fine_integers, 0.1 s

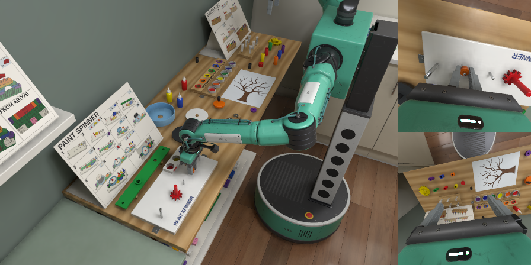R 408 -191 359, 0 0 -100, 0 100 0, 110. L 411 706 38, 0 0 -100, -1 100 0, 20. Base. Camera -9 1470 1050, 33 -65 -68, -89 -45 0
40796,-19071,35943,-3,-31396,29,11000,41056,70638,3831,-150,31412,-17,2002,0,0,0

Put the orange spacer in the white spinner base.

40801,-19067,35942,-1,-31391,17,11000,41096,70665,3233,-152,31406,-2,0,9,1,4
